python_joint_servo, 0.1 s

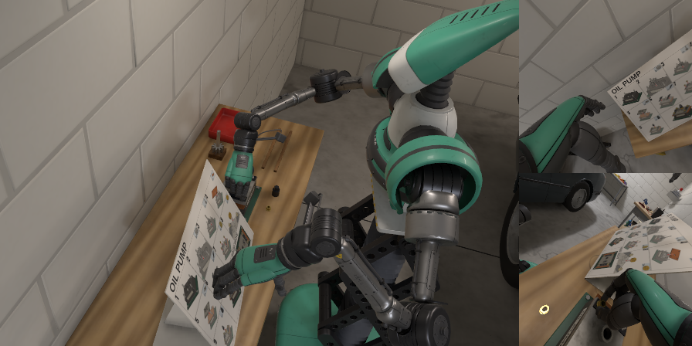R joints 50 37 -64 96 83 -64 -45, 425 -35 85, 0 0 -100, 1 100 0, 2, tips 17 34 124, 16 58 124, 6 44 69, -10 41 61, -22 40 56. L joints 2 57 41 118 66 -101 4, 372 465 342, 0 0 -100, -100 0 0, 96, tips 15 12 123, 21 -106 124, 4 -106 125, -13 -107 122, -28 -104 102. Torso joints 370. Base. Camera 390 1023 1132, 0 -74 -67, -99 -9 11
right.servo_j([0.872, 0.648, -1.117, 1.668, 1.453, -1.108, -0.780])
right.gripper.move(0.002)
right.move_thumb(0.017, 0.034, 0.124)
right.move_index(0.016, 0.058, 0.124)
right.move_middle(0.006, 0.044, 0.069)
right.move_ring(-0.010, 0.041, 0.061)
right.move_little(-0.022, 0.040, 0.056)
left.servo_j([0.029, 0.987, 0.717, 2.054, 1.154, -1.766, 0.068])
left.gripper.move(0.096)
left.move_thumb(0.015, 0.012, 0.123)
left.move_index(0.021, -0.106, 0.124)
left.move_middle(0.004, -0.106, 0.125)
left.move_ring(-0.013, -0.107, 0.122)
left.move_little(-0.028, -0.104, 0.102)
torso.move(0.370)
base.move(0.000, 0.000, 0.000)

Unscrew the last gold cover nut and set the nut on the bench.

right.servo_j([0.927, 0.554, -1.126, 1.510, 1.599, -1.281, -1.144])
right.gripper.move(0.000)
right.move_thumb(0.016, 0.037, 0.123)
right.move_index(0.016, 0.056, 0.124)
left.servo_j([0.029, 0.987, 0.717, 2.053, 1.155, -1.766, 0.067])
